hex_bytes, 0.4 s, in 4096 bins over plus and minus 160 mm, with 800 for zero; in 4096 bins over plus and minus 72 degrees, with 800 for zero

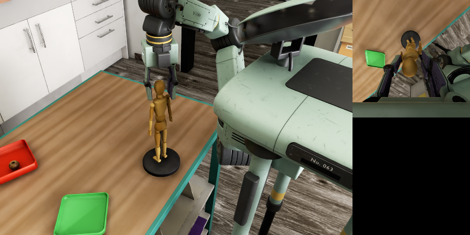R -38 459 695, 0 100 0, 96 0 28, 49. Base. Camera 741, 1 62 78, 100 -1 0

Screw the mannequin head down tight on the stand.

7FC80D74587D80780B743800800800
